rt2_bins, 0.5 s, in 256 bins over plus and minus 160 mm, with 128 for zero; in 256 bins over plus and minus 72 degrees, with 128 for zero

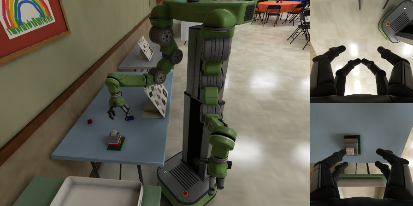R 431 -206 981, 0 0 -100, -74 67 0, 72, tips 18 -44 147, 18 44 147, -18 44 147, -18 -44 147. L 335 463 976, 0 0 -100, -72 -69 0, 76, tips 18 46 147, 18 -46 146, -18 -8 147, -18 8 147. Base. Camera 770 716 1680, -47 -70 -54, -81 58 -6

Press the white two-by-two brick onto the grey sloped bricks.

1 128 128 128 128 128 128 109 128 128 128 128 128 128 128 128 128 128 128 128 128 128 128 128 128 128 101 128 128 128 128 128 128 128 128 128 128 128 128 128 128 128
